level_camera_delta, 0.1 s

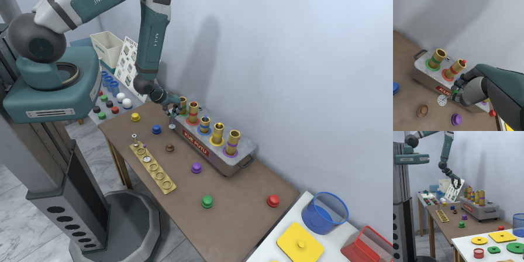R -74 657 732, 0 100 0, 85 0 53, 4, tips 15 38 124, 25 57 126, 7 56 125. Camera 900, 4 72 69, 100 -6 0

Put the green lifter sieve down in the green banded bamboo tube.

R511473546500491500496t501510497i498493498m500497498
